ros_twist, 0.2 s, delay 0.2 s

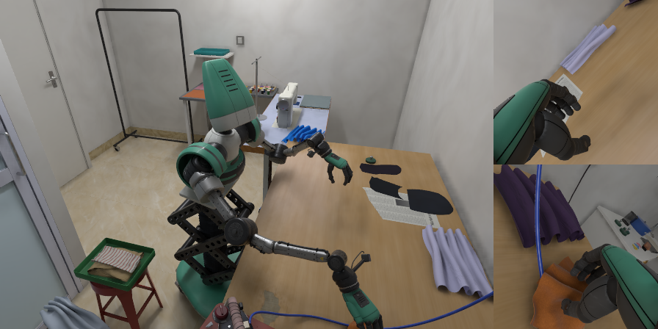R 736 -459 848, 14 -10 -98, 77 -62 18, 38, tips 15 21 125, 21 73 126, 4 74 126, -13 74 121, -27 75 109. L 561 168 945, 20 -5 -98, -96 20 -20, 42, tips 15 -19 124, 21 -75 125, 4 -75 125, -13 -76 122, -28 -78 109. Base. Camera 613 -1075 1731, -33 80 -51, 93 38 -1

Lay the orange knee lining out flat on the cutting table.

right_twist: {linear: {x: 0.002, y: -0.001, z: -0.045}, angular: {x: 0.00, y: 0.00, z: 0.00}}
right_gripper: {position: 0.038}
right_thumb: {thumb_x: 0.000, thumb_y: 0.000, thumb_z: 0.000}
right_index: {index_x: 0.000, index_y: 0.000, index_z: 0.000}
right_middle: {middle_x: 0.000, middle_y: 0.000, middle_z: 0.000}
right_ring: {ring_x: 0.000, ring_y: 0.000, ring_z: 0.000}
right_little: {little_x: 0.000, little_y: 0.000, little_z: 0.000}
left_twist: {linear: {x: 0.000, y: 0.000, z: 0.000}, angular: {x: 0.00, y: 0.00, z: 0.00}}
left_gripper: {position: 0.041}
left_thumb: {thumb_x: 0.000, thumb_y: 0.000, thumb_z: 0.000}
left_index: {index_x: 0.000, index_y: 0.000, index_z: 0.000}
left_middle: {middle_x: 0.000, middle_y: 0.000, middle_z: 0.000}
left_ring: {ring_x: 0.000, ring_y: 0.000, ring_z: 0.000}
left_little: {little_x: 0.000, little_y: 0.000, little_z: 0.000}
cmd_vel: {linear: {x: 0.000, y: 0.000}, angular: {z: 0.00}}
